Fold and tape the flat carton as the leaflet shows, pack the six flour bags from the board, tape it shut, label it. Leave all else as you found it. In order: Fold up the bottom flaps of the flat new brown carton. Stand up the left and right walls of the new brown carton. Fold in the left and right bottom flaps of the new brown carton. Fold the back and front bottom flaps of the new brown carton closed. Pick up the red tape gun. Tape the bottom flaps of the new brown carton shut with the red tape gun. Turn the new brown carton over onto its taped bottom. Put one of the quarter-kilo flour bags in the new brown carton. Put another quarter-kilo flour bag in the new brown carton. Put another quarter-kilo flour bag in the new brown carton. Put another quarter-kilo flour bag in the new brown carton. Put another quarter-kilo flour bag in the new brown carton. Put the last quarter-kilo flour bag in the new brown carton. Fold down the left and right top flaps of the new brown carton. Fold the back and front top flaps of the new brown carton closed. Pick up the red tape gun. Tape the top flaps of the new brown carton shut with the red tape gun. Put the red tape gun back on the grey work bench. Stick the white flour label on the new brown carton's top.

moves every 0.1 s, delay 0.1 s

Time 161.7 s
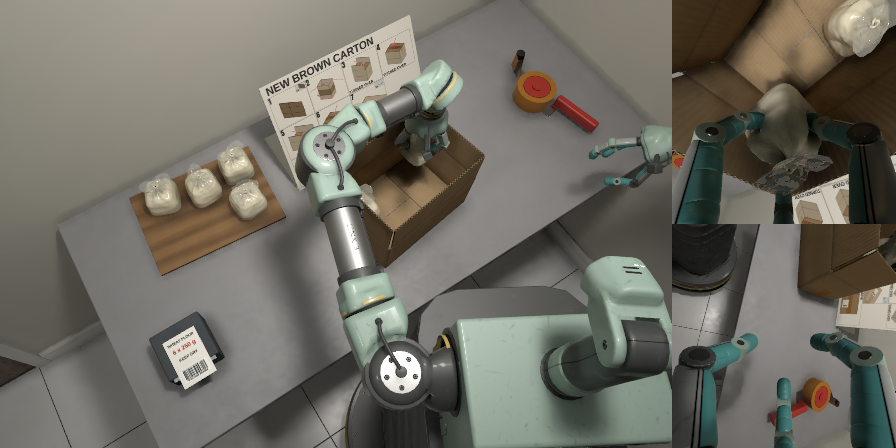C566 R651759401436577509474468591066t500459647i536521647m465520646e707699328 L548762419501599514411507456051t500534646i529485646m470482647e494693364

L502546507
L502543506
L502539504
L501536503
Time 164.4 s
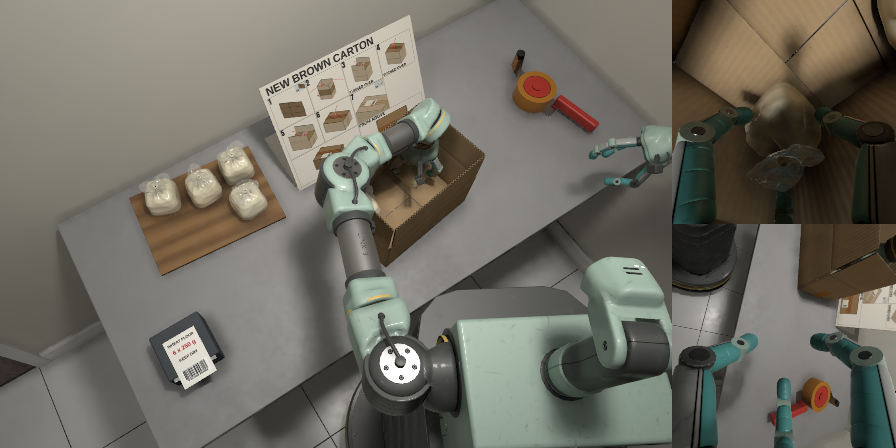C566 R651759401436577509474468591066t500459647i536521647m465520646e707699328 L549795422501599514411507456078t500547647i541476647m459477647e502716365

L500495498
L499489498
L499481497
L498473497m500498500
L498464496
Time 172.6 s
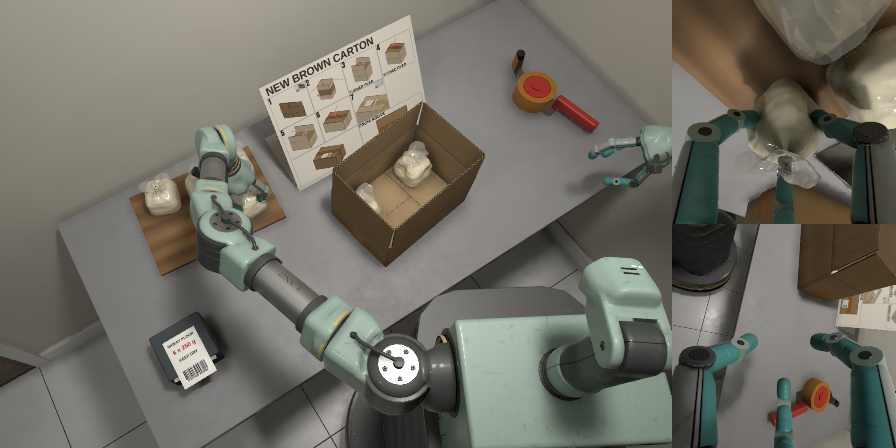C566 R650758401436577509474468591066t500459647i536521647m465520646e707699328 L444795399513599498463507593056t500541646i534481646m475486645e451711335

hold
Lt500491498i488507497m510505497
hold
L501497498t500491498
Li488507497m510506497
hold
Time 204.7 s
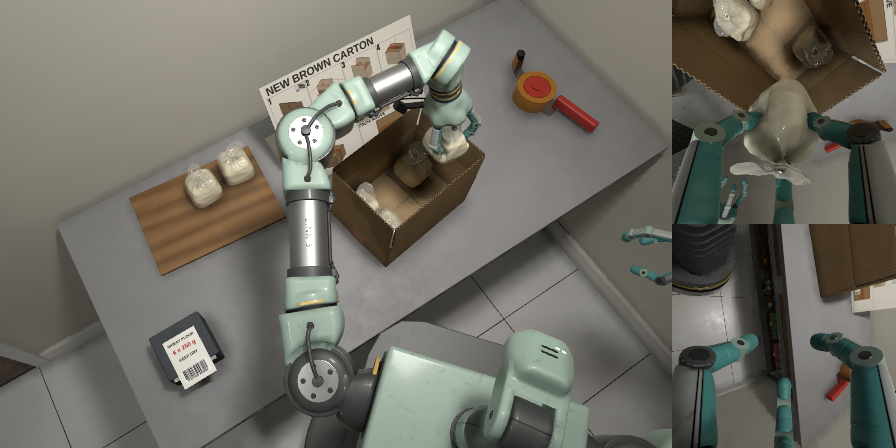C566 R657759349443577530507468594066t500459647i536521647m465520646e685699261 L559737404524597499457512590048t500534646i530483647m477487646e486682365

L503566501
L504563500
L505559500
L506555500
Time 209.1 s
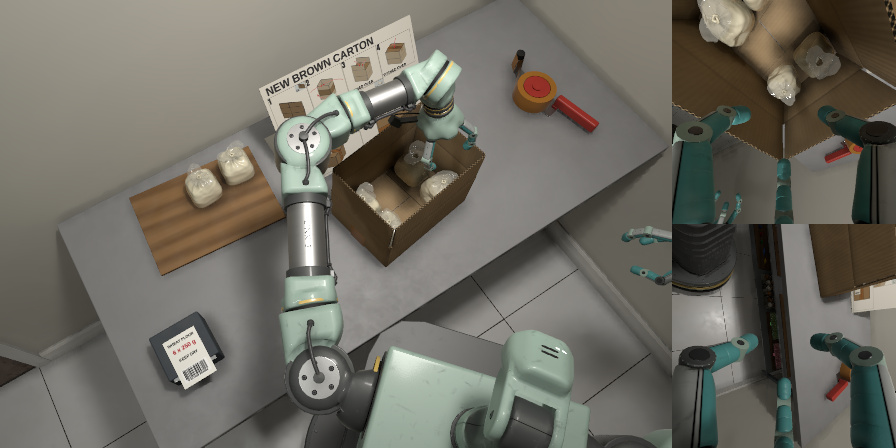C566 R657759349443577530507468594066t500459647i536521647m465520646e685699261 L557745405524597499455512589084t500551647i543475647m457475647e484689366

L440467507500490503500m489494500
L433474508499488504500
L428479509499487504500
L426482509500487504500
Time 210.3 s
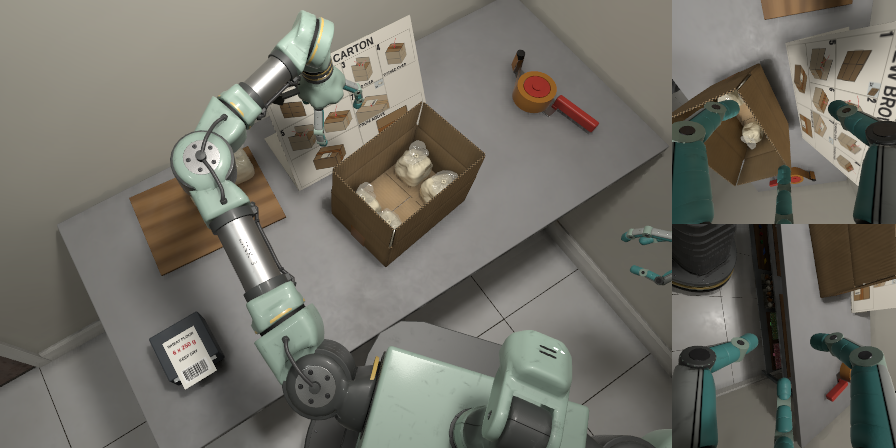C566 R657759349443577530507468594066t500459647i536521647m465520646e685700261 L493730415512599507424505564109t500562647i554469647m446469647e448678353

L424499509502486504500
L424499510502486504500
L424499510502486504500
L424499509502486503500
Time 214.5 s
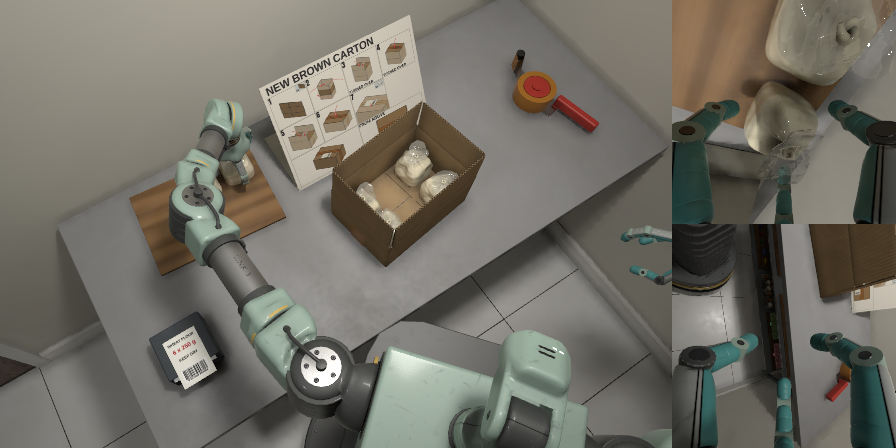C566 R657758349443577530506468594066t500459647i536521647m465520646e685700261 L434793425491598516400490502109t500562647i554469647m446469647e437711348

hold
hold
Lt500496500i497502500m504502500
Lt500488500i490506500m510506500
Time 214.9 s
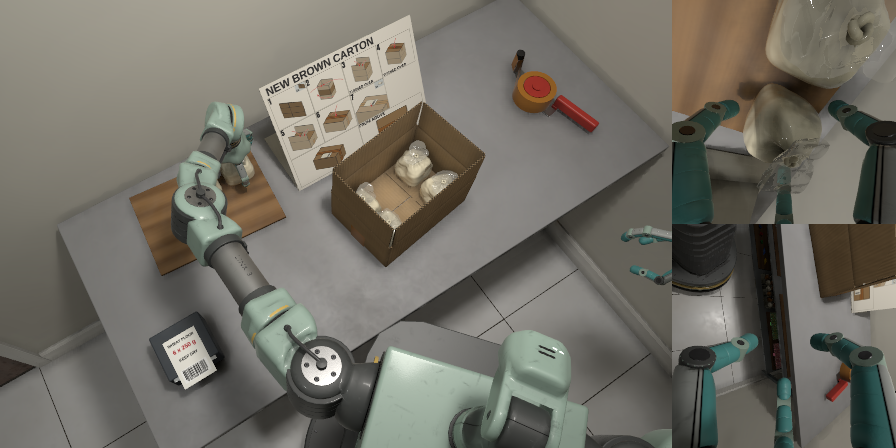C566 R657758349443577530507468594066t500459647i536521647m465520646e685700261 L434795425491598517400490503109t500562647i554469647m446469647e438712348

Li490506500m510506500
Lt500492500i490506500m510506500
Lt500496500i490506500m510506500
Lt500497500i490506500m510506500
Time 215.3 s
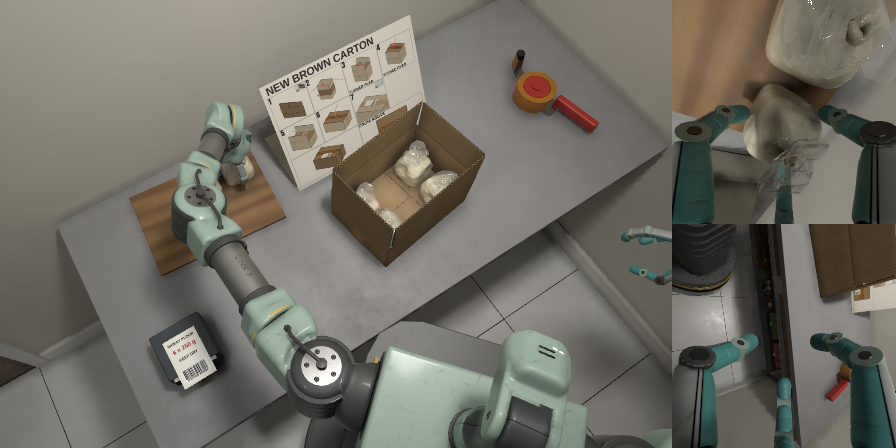C566 R657758349443577530507468594066t500459647i536521647m465520646e685700261 L434795425491598517401490503083t500550647i543475647m457476647e438712348

Lt500495500i490506500m511506500
Lt500489500i489506500m511506500
Lt500488500i499500500m500499500
Lt500495500i498500499m502500499
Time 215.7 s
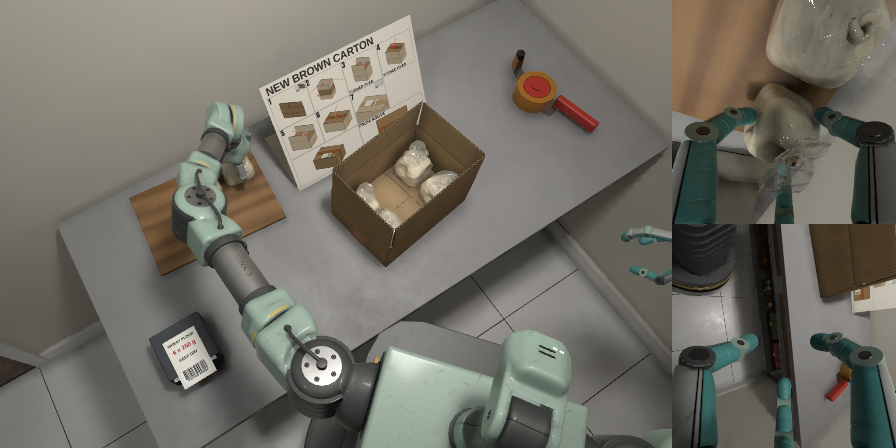C566 R657759349443577530507468594066t500459647i536521647m465520646e685700261 L434795425491598517401490503072t500546647i538479648m463479648e438712348

Lt500497499i492504498m508505498
Lt500494498i486508497m514509497
Lt500491498i484510496m516510496
L501498499t500491498
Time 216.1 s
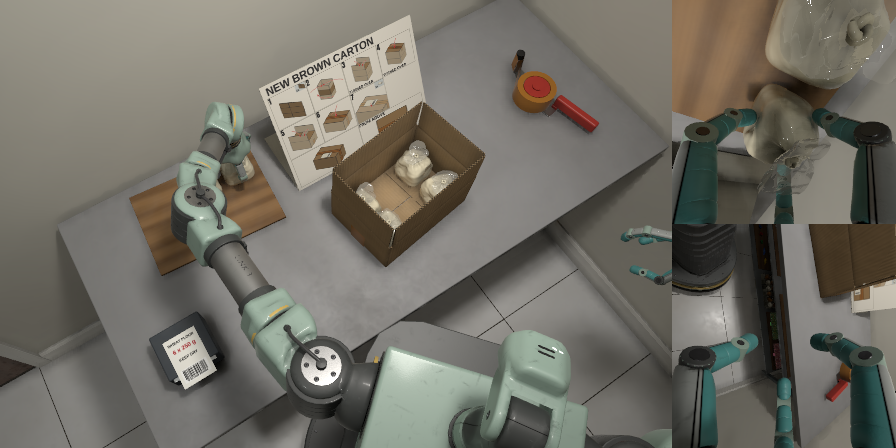C566 R657758349443577530506468594066t500459647i536521647m465520646e685700261 L434795425491598516401490502067t500543647i536479647m465480647e438712348

Lt500491499i486508497m513507497
Lt500491498i487507497
Lt500491498i487507497m512506497
Lt500491498
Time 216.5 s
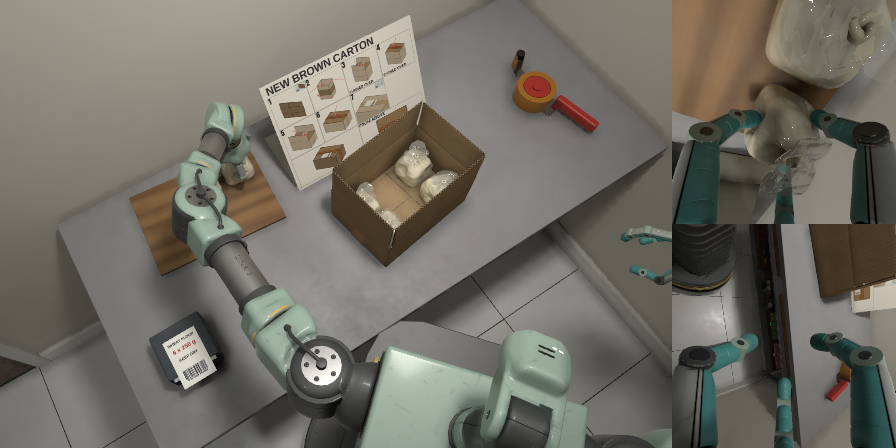C566 R657758349443577530506468595066t500459647i536521647m465520646e685700261 L434795425491598516401490502061t500541646i533482647m468482646e438712348

Li487507497m512506497
hold
Lt500491499
Li486507496m512506497
L501496498
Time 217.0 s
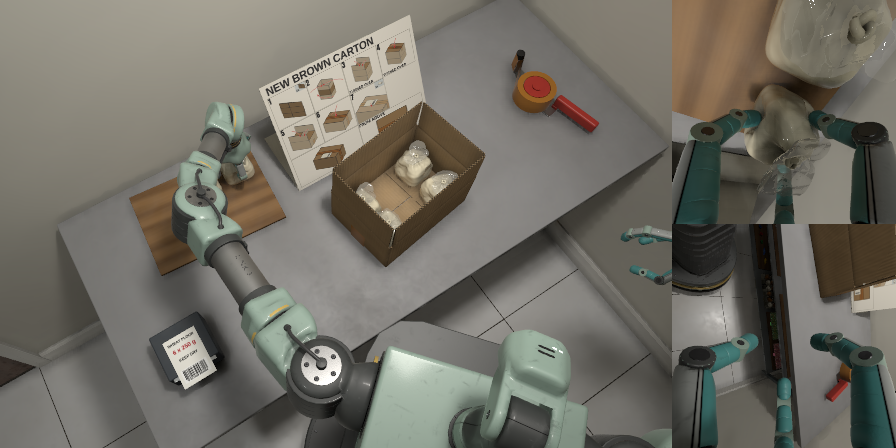C566 R657758349443577530506468594066t500459647i536521647m465520646e685700261 L434795425491598516400490503059t500539646i533482647m469483646e438712348

Lt500491498m513507497
hold
Li485507496
hold
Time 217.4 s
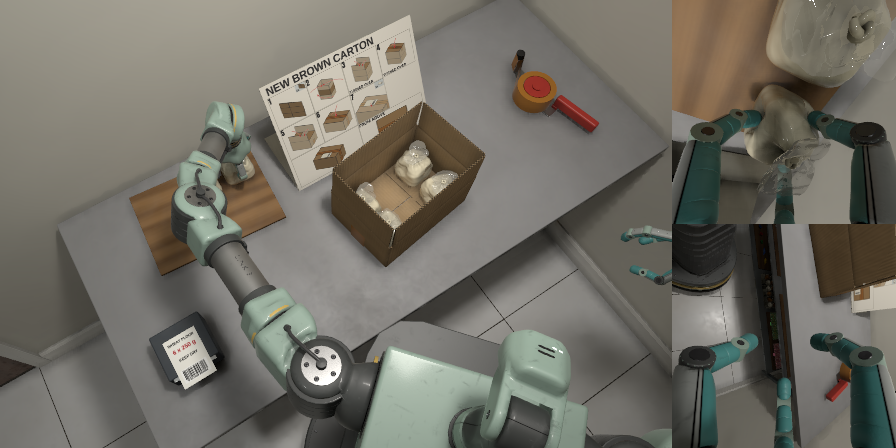C566 R657758349443577530506468594066t500459647i536521647m465520646e685700261 L434795425491598517400490503058t500538646i533482647m469483647e438712348

Lm513506496
Lt500491498
L500496498
L500494498
L500488498e501493501
L500481498e500488502
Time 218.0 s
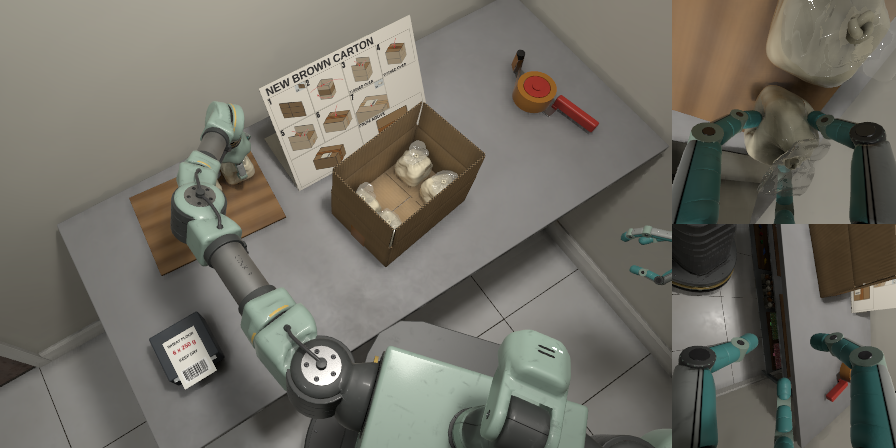C566 R657758349443577530506468595066t500459647i536521647m465520646e685700261 L434795425491598517400490503057t500538646i532482647m469483647e438712348

L500471498
L501461499
L501453499
L501445498
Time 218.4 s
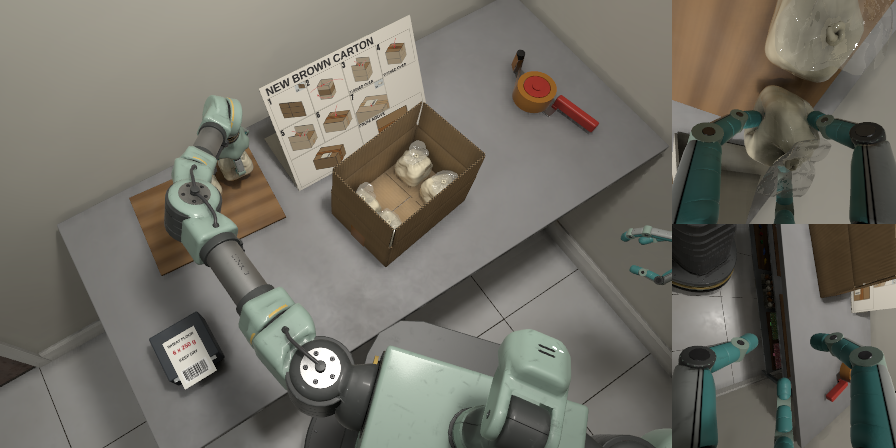C566 R657758349443577530506468595066t500459647i536521647m465520646e685699261 L434788425491598517401490503057t500538646i532482647m469483647e436707348

L501439498
L503434498
L505431497500499500500
L508429496500498500500
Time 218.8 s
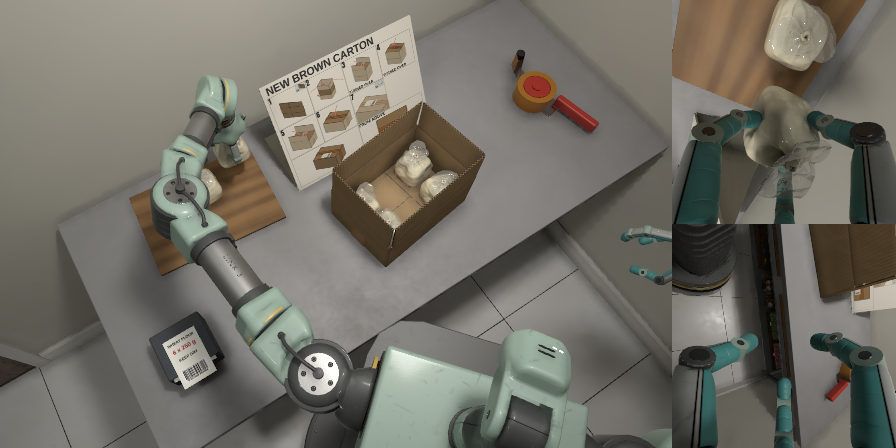C566 R657758349443577530506468595066t500459647i536521647m465520646e685699261 L435771425491598517400490503057t500538646i532482647m469483647e433699346

L513427496500497500500
L519426495500497500500
L525429494500496500500
L531433493500496500500
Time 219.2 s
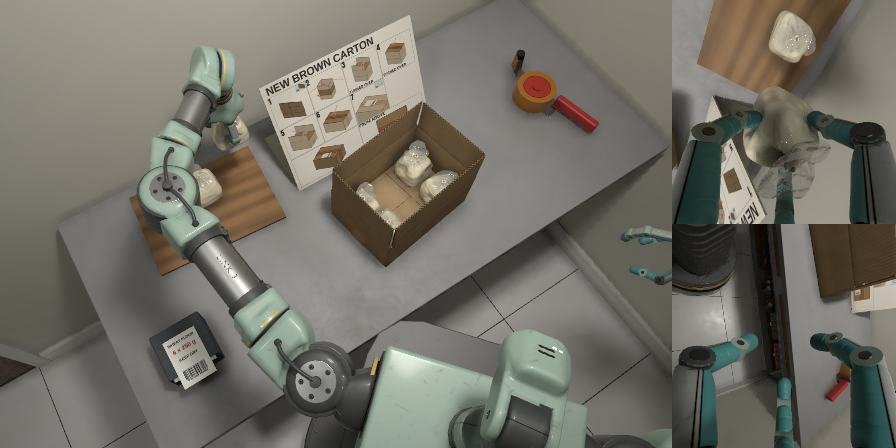C566 R657758349443577530506468595066t500459647i536521647m465520646e685699261 L438750424491598517400491500057t500538646i532482647m469483647e432689344

L539443491499496500500
L548454490499496500500
L556467488499496500500
L564479486500496500500e520483511
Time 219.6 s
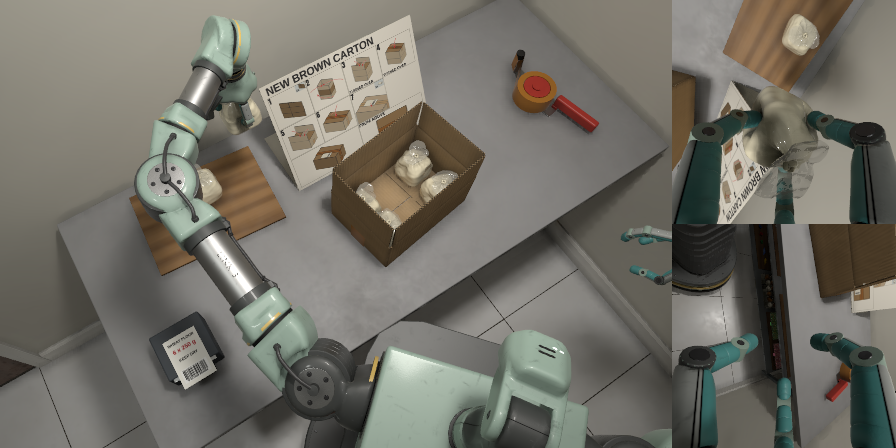C566 R657758349443577530506468594066t500459647i536521647m465520646e685699261 L448732422490598516401491496057t500538646i532482647m469483647e435680344

L569488485500496500500e522487512
L572494485500496500500e525491515
L573497485500496500500e529492517
L573498485500496500500
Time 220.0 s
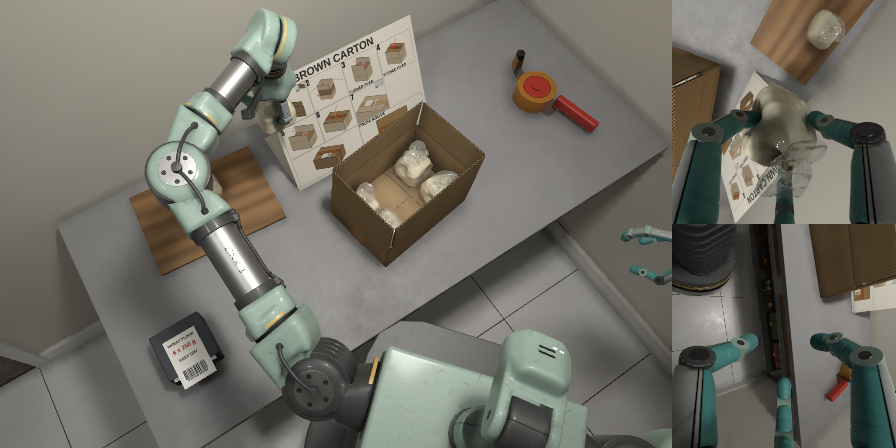C566 R657759349443577530506468595066t500459647i536521647m465520646e685700261 L469727418489598516401490492057t500538646i532482647m469483647e440676347

L574498485500496500500
L573499484500496499500
L574498484500496499500
L573498484500496499500
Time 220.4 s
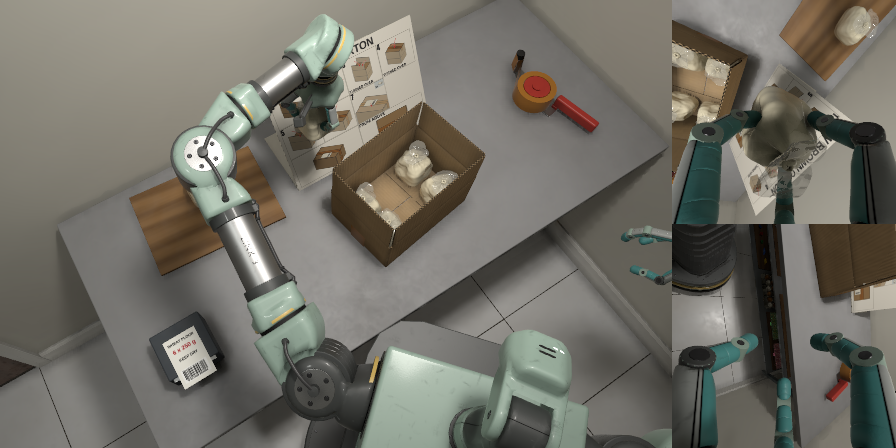C566 R657759349443577530506468595066t500459647i536521647m465520646e685700261 L491727414488598515401490487057t500538646i532482647m469483647e450673353

L573498484500496500500
L573498485500496500500
L570498485
L563498486500497499500
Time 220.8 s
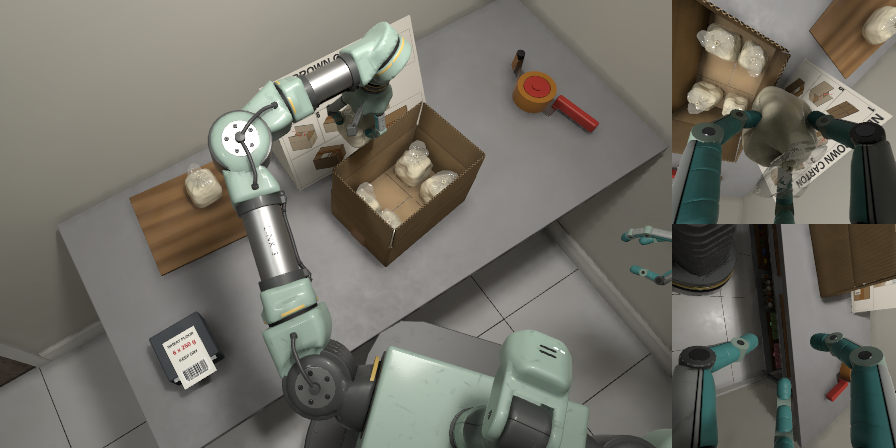C566 R657759349443577530506468594066t500459647i536521647m465520646e685700261 L514727410487598515402490483057t500538646i532482647m469483647e464672358

L552498488
L538498491500498499500
L524499494
hold
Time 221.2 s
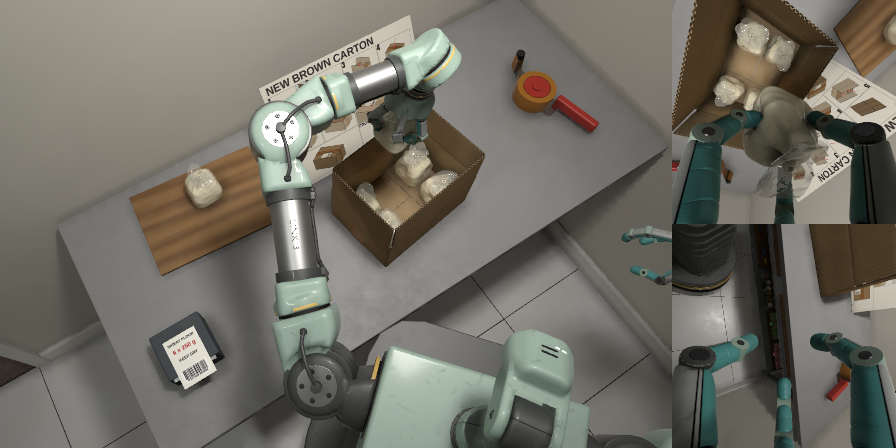C566 R657759349443577530507468594066t500459647i536521647m465520646e685700261 L532727406487598514402490480057t500538646i532482647m469483647e478671362

L504498498
hold
hold
hold
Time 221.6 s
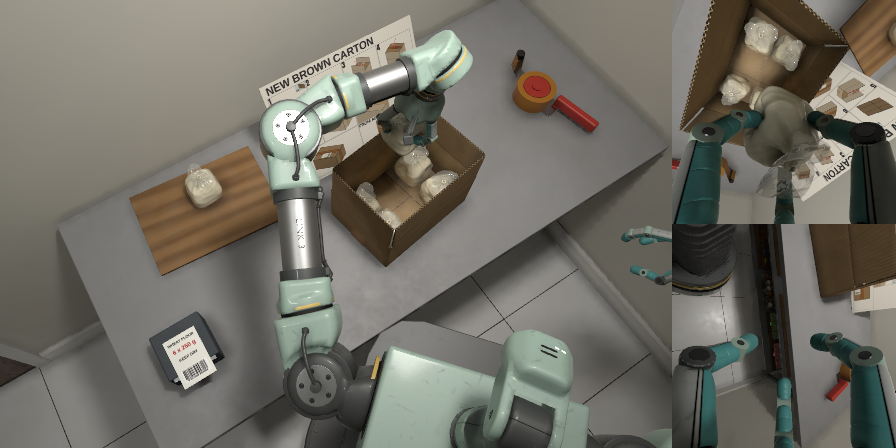C566 R657759349443577530507468594066t500459647i536521647m465520646e685699261 L535727405487598514403490480057t500538646i532482647m469483647e481671362

hold
hold
L497499499
hold
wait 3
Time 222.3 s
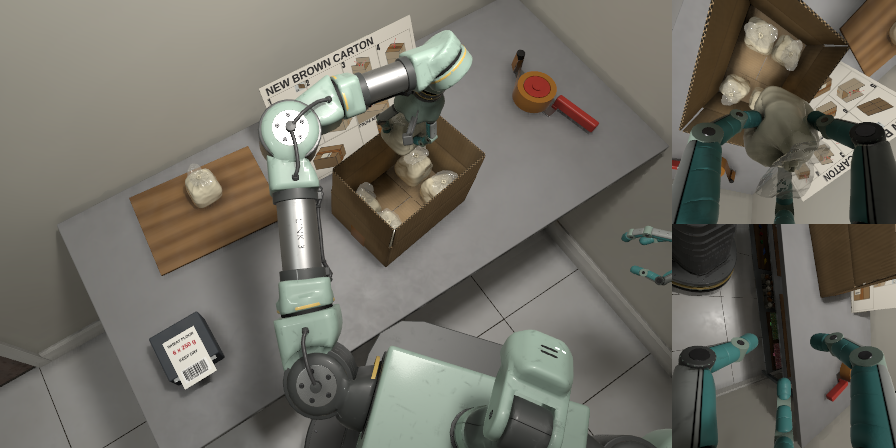C566 R657759349443577530507468594066t500459647i536521647m465520646e685700261 L535727405487598514403491480057t500538646i532482647m469483647e480671362

hold
hold
hold
hold
L498498499
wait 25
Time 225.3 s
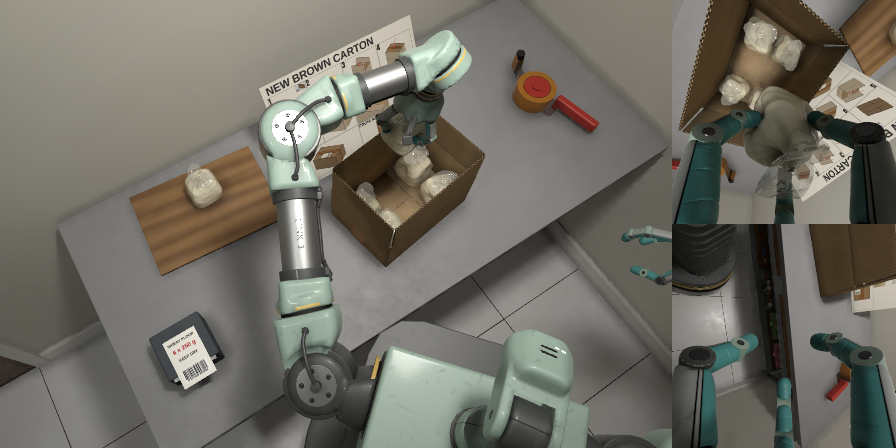C566 R657759349443577530507468594066t500459647i536521647m465520646e685700261 L535727405487598514403490480057t500538646i532482647m469483646e480671362

L499505499
L498513499
L498528500
L497541501
L497555501
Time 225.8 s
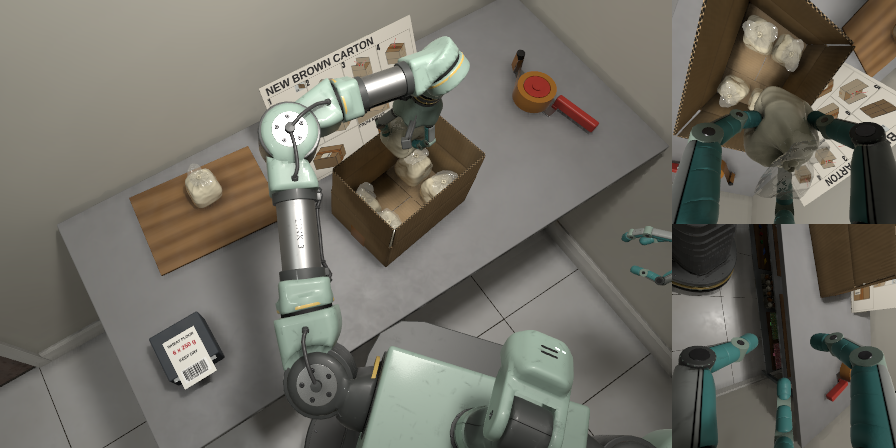C566 R657759349443577530507468594066t500459647i536521647m465520646e685700261 L535732406487598514403490480057t500538646i532482647m469483646e480674363

L497564501
L497568501
L497567501
L497563501
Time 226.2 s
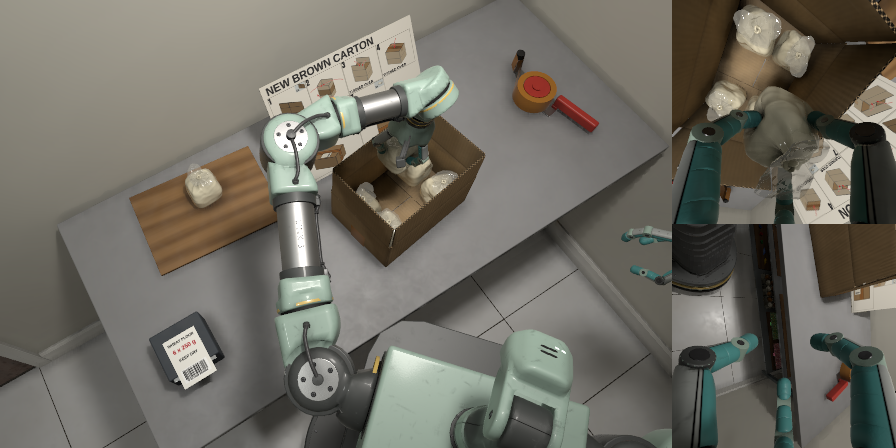C566 R657759349443577530507468594066t500459647i536521647m465520646e685700261 L534752407487598514403490480057t500538646i532482647m469484646e479685365

L497559501
L496555501
L496551501
L496547501
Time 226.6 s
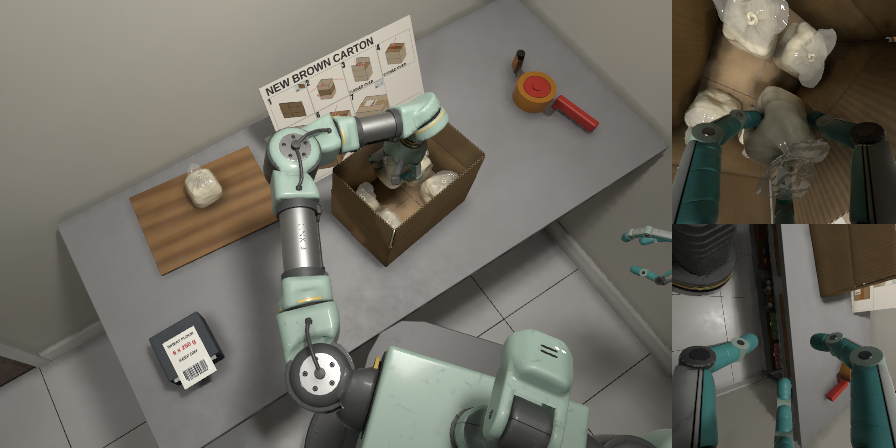C566 R657759349443577530507468594066t500459647i536521647m465520646e685700261 L534771407487598514403490480057t500538646i532482647m469484646e479698366

L497543501
L498540500
L498536500
L498532499
